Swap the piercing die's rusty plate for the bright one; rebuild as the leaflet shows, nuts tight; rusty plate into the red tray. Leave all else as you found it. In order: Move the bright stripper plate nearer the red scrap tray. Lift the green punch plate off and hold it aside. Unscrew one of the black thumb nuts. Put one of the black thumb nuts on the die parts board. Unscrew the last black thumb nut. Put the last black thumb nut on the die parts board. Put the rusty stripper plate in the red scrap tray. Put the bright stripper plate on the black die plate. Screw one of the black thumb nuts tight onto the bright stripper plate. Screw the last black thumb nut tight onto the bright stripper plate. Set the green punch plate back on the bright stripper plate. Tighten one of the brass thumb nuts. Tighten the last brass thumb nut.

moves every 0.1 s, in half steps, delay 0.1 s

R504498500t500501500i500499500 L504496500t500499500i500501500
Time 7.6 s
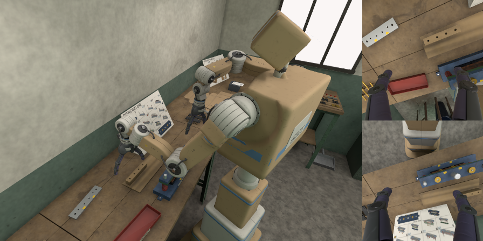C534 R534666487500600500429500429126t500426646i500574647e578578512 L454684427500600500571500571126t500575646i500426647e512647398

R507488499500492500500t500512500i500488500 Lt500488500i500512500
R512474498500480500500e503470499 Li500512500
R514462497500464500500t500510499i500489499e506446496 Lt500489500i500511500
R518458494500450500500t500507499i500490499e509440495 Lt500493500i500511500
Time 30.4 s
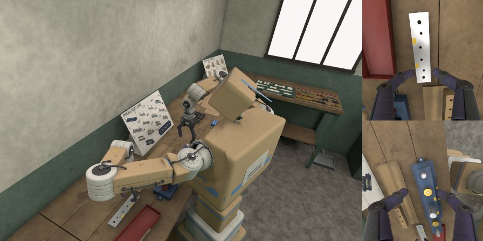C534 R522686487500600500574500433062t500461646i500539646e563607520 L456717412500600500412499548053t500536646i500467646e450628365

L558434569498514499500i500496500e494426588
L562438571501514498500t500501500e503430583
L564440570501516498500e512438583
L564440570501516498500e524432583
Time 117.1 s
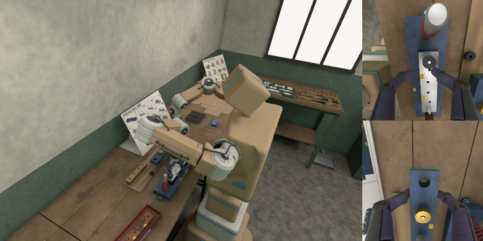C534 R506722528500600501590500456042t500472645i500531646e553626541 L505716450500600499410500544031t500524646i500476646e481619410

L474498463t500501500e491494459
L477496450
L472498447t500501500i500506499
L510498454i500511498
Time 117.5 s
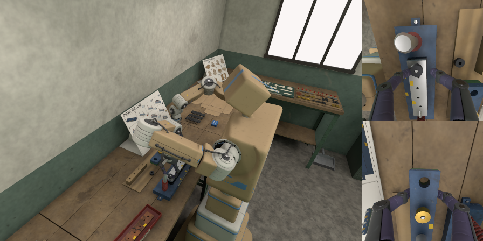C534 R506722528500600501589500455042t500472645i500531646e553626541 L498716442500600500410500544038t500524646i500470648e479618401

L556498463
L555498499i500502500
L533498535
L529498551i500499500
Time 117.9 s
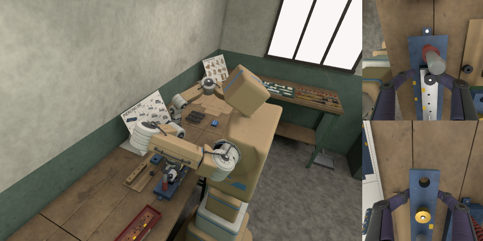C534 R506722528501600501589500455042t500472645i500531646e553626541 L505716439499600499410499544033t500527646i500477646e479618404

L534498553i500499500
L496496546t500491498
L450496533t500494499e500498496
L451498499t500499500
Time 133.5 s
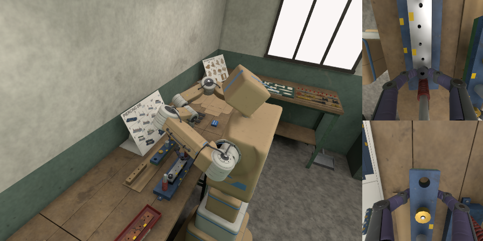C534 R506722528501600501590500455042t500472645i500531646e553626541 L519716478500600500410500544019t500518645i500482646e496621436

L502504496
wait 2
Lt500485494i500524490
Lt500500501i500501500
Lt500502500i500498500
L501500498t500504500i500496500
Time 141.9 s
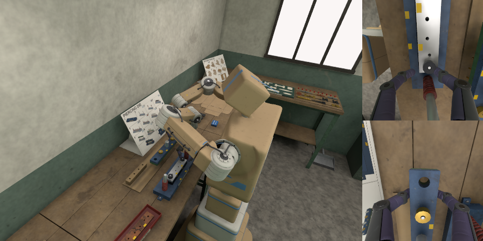C534 R506722528501600501590500456042t500472645i500531646e553626541 L525716481500600499410500543034t500527647i500476647e499622441

L443496518t500497499
L459498479e478492476
L478498454t500501500
L469498444
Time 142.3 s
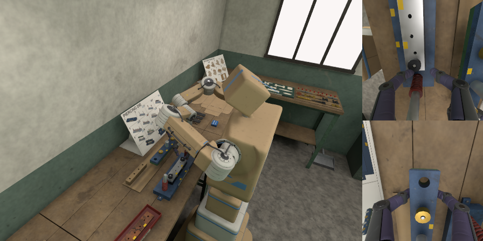C534 R506722528500600500590500455042t500472645i500531646e553626541 L516716479500600500410500543040t500524646i500468648e496621437

L486498449i500509498
L534498453i500511497
L559498477i500505499
L541498517i500501500
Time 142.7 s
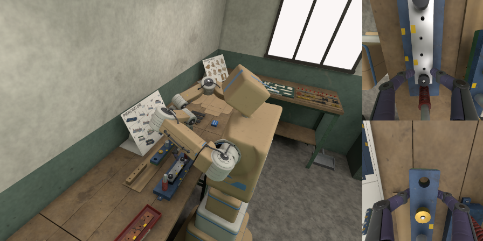C534 R506722528501600501590500455042t500472645i500531646e553626541 L520716472500600500410499544030t500524646i500477646e493621433

L528498542i500499501
L537498552
L520498547t500493499
L468498541t500491499
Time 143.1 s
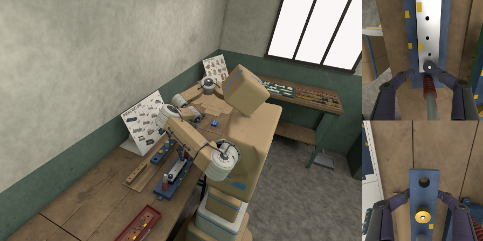C534 R506722528500600501590500456042t500472645i500531646e553626541 L524716482500600499410500544033t500525646i500476647e500622441

L443498518t500497500
L459498479
L477498456t500501500
L469498444t500501500
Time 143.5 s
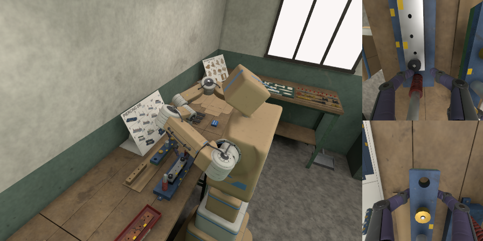C534 R506722528500600500590500455042t500472645i500531646e553626541 L516716479500600500410500543040t500524646i500467648e496622437

L485498446i500509498e476490469
L534498453i500511498
L561498477i500505499
L543496517i500501500
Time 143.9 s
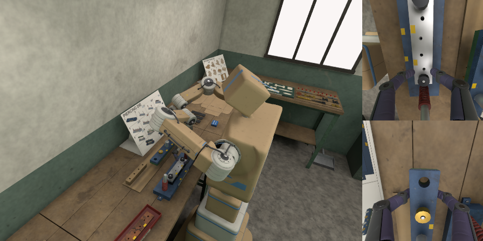C534 R506722528501600501590500455042t500472645i500531646e553626541 L521716472500600500410500544031t500524646i500477646e493620434

L526498541i500499500
L535498551
L520498547t500492498
L470496542t500491498
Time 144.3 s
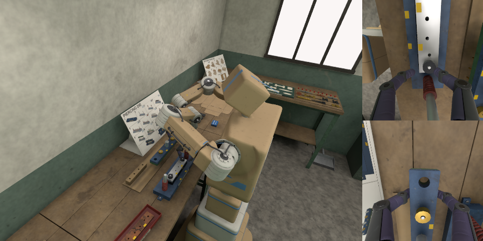C534 R506722528500600501590500456042t500472645i500531646e553626541 L524716482500600499410500544032t500525646i500476647e500622441

L442496520t500497499
L461498480t500501500
L475498455
L469498444
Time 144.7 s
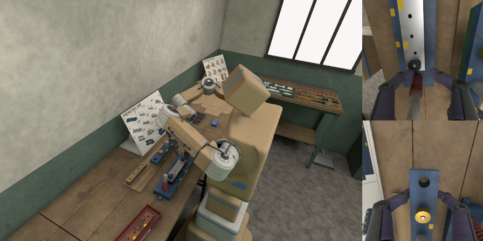C534 R506722528500600500590500455042t500472645i500531646e553626541 L517716480501600500410500544039t500524646i500468648e496621437

L484498448i500509499
L534500453i500511498
L561498477i500505499e514496514
L545496516i500501500
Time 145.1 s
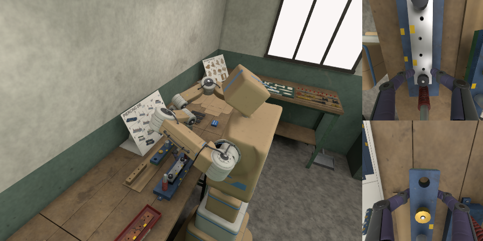C534 R506722528501600501590500455042t500472645i500531646e553626541 L520716472500600500410500544031t500525646i500477646e493621434

L526498541i500499500
L535498551t500497500
L520498547t500492499
L469496544t500490499
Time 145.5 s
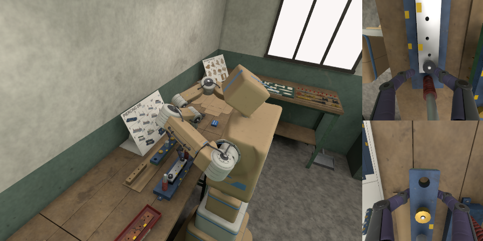C534 R506722528500600501590500456042t500472645i500531646e553626541 L524716482500600499410500544032t500525646i500476646e500621441

L442496520t500497499
L462498478
L478498454t500502500
L469498444i500501500
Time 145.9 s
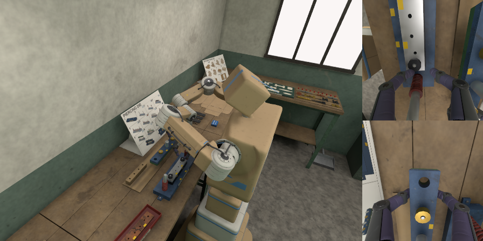C534 R506722528500600500590500456042t500472645i500531646e553626541 L516716479500600500410500543040t500524646i500468648e496621437

L482500443i500507499
L532498453i500511498
L561498477i500505499
L543498517i500501500
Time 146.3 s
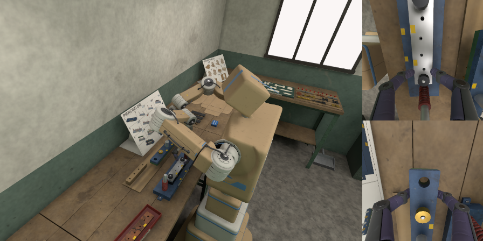C534 R506722528501600501590500455042t500472645i500531646e553626541 L521716472499600500410499543033t500526646i500477646e493621434

L513500536498492499500
L495500534501478498500
L488500519501476498500t500494499e503502503
L491498505500486500500
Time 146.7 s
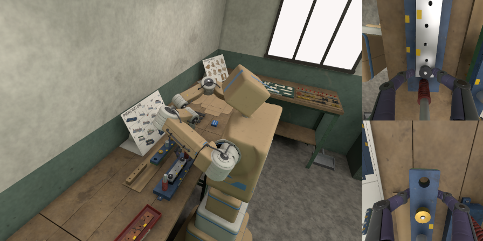C534 R506722528501600501590500456042t500472645i500531646e553626541 L520717478500600499405500532033t500525646i500476647e496622437

Lt500499500
L501498498
hold
Lt500495500i500505500
hold
Lt500495500i500505500
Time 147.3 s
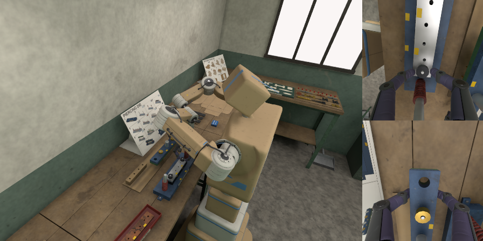C534 R506722528501600501590500455042t500472645i500531646e553626541 L519717478500600499405500530026t500521646i500479647e496622437

Lt500499500i500502500
Lt500484494i500524490
Lt500469483i500543473
Lt500461474i500553458
Li500552459
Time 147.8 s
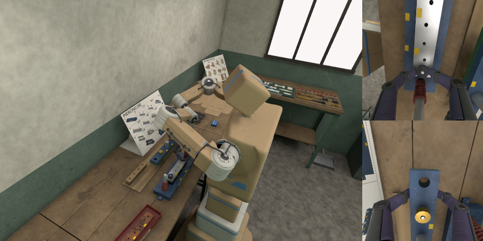C534 R506722528501600501590500455042t500472645i500531646e553626541 L519717478500600499405500531020t500518645i500482646e496622437

L501496498502516501500t500462475
L503496497502542501500t500463476
L503496497500562500500
L503494499500570500500
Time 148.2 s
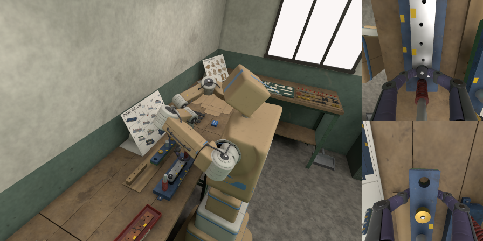C534 R506722528501600501590500455042t500472645i500531646e553626541 L519717478500600500413500549019t500517645i500482645e496621437

L503494499500554500500
L503496499500528500500
hold
hold
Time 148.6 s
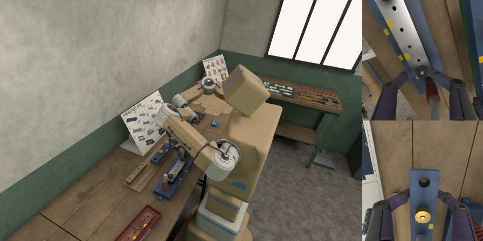C534 R506722528501600501590500455042t500472645i500531646e553626541 L519717478500600500432501574019t500517644i500482646e497619437

hold
hold
L503494497
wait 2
L503494497500516500500
L503494497500532500500
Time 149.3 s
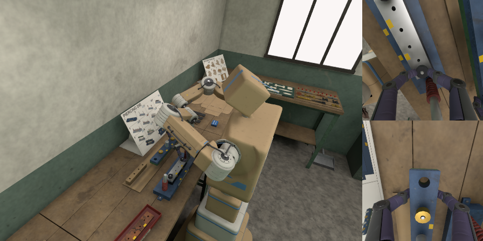C534 R506722528501600501590500455042t500472645i500531646e553626541 L519717478500600500435500576019t500517645i500482646e497619437

L503494497499538502500
L503494497501536503500
L503494497502524501500
hold
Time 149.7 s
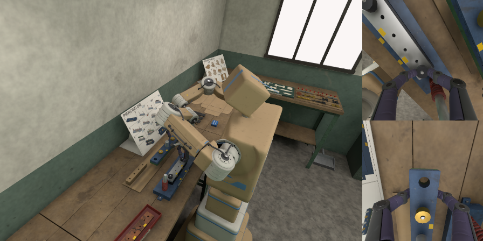C534 R506722528501600501590500455042t500472645i500531646e553626541 L520717478500600500453500588019t500517645i500482646e498618437

hold
Lt500471484i500543473
Lt500489496i500517494
Lt500501500i500499500
Lt500503500i500497500
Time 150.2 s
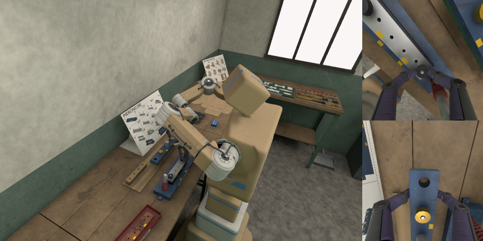C534 R506722528501600501590500455042t500472645i500531646e553626541 L520717478500600500454500589021t500519645i500481646e498618437

L501496498t500504500i500495500
Lt500517500i500483500
Lt500522500i500480500
Lt500516500i500484500
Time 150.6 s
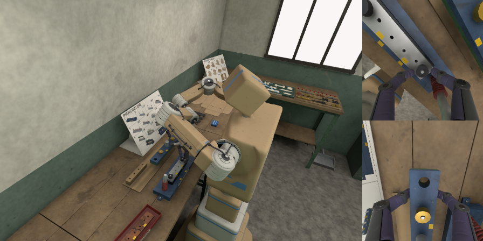C534 R506722528501600501590500455042t500472645i500531646e553626541 L520717478500600500455500589050t500534645i500468646e498618437

Li500492500
hold
L501494498
L499480497t500500501
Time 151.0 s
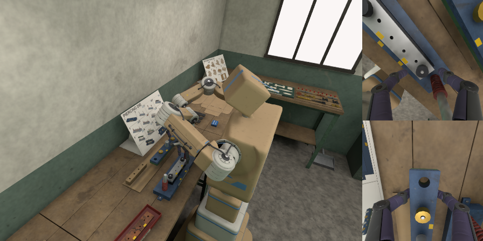C534 R506722528501600501590500455042t500472645i500531646e553626541 L519716478500600500455500589065t500541645i500460646e498618437

L495464496500498500500
L478456491500490500500
L458454487500482500500
L442454483500474500500
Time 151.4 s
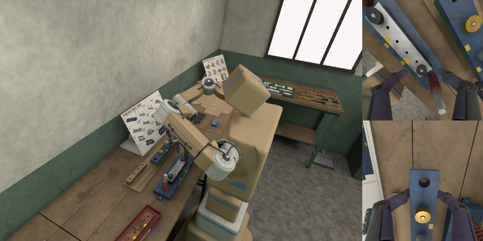C534 R506722528501600501590500455042t500472645i500531646e553626541 L513707476500600500447500585065t500541646i500460646e496612432

L436458482500468500500
L432466487500466500500e485482468
L432480492500466500500
L433500501500464500500
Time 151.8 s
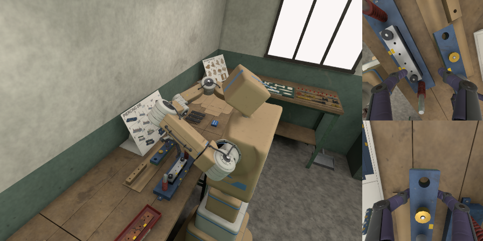C534 R506722528501600501590500455042t500472645i500531646e553626541 L500702474500600501429499571065t500541646i500460646e492608424

L436520508500466500500
L440536519499466502500
L446548526499468502500
L461558527501474503500
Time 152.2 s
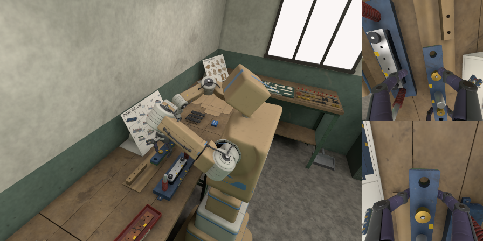C534 R506722528501600501590500455042t500472645i500531646e553626541 L485711478501600500413501549065t500541646i500460646e490616428

L478558521502484501500
L493550512502492501500
L500538504
L503520499
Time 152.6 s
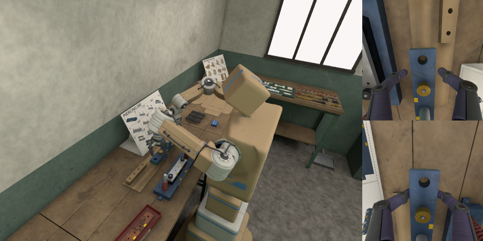C534 R506722528501600501590500455042t500472645i500531646e553626541 L483721481501600500410501544065t500541646i500460646e491625432

L503506497
hold
hold
Lt500495500i500505500
hold
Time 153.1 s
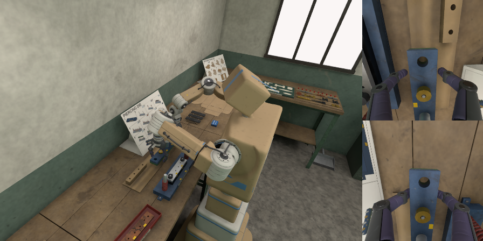C534 R506722528501600501590500455042t500472645i500531646e553626541 L483721481500600500410500544061t500538646i500462646e490626432

Lt500495500i500505500
Lt500495500i500505500
Lt500495500i500505500
Lt500494500i500505500
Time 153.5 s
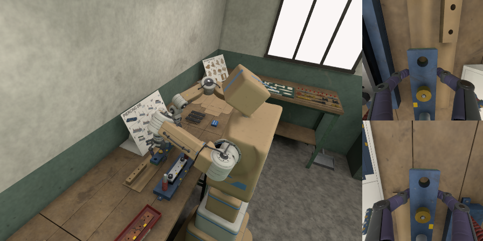C534 R506722528501600501590500455042t500472645i500531646e553626541 L483721481500600500410500544049t500533646i500467647e490626432

Lt500499500i500505500
Li500501500
Lt500483495i500523493
Lt500466487i500544480
L501496498t500455477i500556464
R503486499 L501486498t500457478i500555465
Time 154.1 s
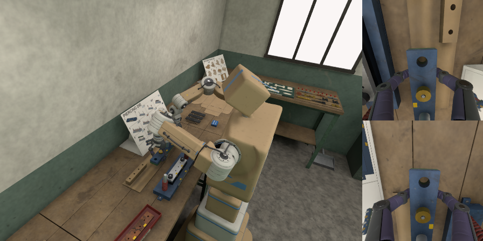C534 R506722528501600501590500456042t500472645i500531646e553626541 L483721481500600500410500544043t500530646i500471646e490626432

R503472499 L503476497t500457478i500556464
R503454499 L503460497
R503438497 L502442496
R505426493 L503422493
